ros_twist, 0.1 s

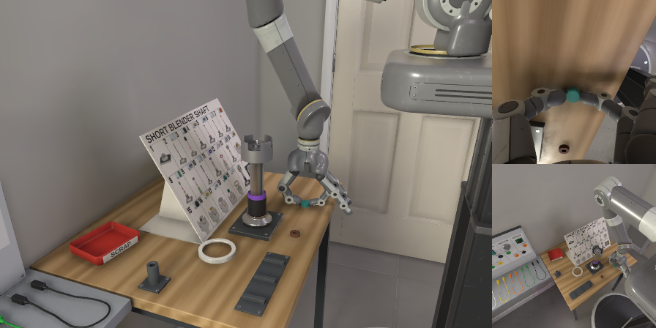R 343 -117 786, 0 0 -100, -99 -15 0, 20, tips 0 -25 157, 30 118 162, 0 19 159, -30 118 162. Base. Camera 142 885 1326, 33 -86 -38, -94 -35 -1

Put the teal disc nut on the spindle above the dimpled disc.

twist: {linear: {x: 0.000, y: 0.000, z: 0.000}, angular: {x: 0.00, y: 0.00, z: 0.00}}
gripper: {position: 0.005}
thumb: {thumb_x: 0.000, thumb_y: 0.000, thumb_z: 0.000}
index: {index_x: 0.000, index_y: -0.022, index_z: 0.018}
middle: {middle_x: 0.000, middle_y: 0.000, middle_z: 0.000}
ring: {ring_x: 0.000, ring_y: -0.020, ring_z: 0.017}
cmd_vel: {linear: {x: 0.000, y: 0.000}, angular: {z: 0.00}}
